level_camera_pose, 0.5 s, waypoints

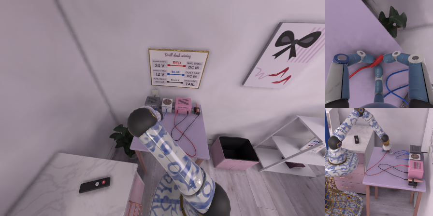R -144 737 481, -45 87 20, -5 -25 97, 23, tips 0 -20 132, 17 10 133, -17 10 132. Base. Head 4 46. Camera 743, 0 72 70, 100 0 0
R464684370455587520495475597023t500500500i500500500m500500500 B500500500 E500500

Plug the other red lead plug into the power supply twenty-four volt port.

R464685370455587520495475597015t500505500i496498500m504498500
